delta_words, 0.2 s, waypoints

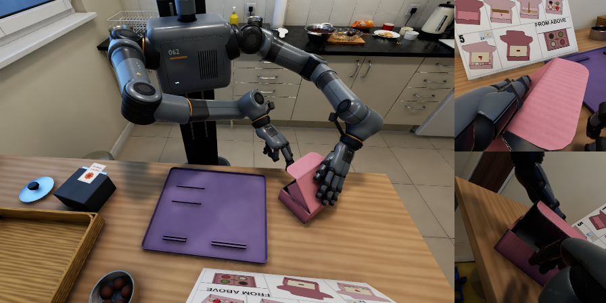R 178 563 497, 12 98 -17, 58 -20 -79, 96, tips 17 -13 122, 29 106 124, 6 107 125, -13 40 67. L 286 554 418, -49 86 15, 17 -7 98, 28, tips 58 -103 74, 33 -143 96, 6 -153 101, -22 -144 97. Camera 1481, 0 73 69, 100 1 0

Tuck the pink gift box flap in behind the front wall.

R left 10 down 7 away 14 tipaway 7 tipleft 5t500500500r500500500 L down 17 away 1 tipnear 7 tipright 5 close 1t500500500i500500500m500500500r500501501
